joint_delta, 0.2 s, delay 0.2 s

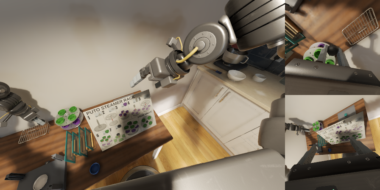R joints 123 34 -76 144 -68 6 22, 394 -79 1303, 39 50 -77, 27 -86 -42, 110. L joints 94 58 -112 70 -73 8 65, 524 568 984, 0 0 -100, 61 80 0, 31. Torso joints 842. Base. Camera 129 -15 1538, 67 -12 -73, -18 -98 0

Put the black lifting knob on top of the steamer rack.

R503501501498500505499500 L499501509501493500935490 T496 B500500500
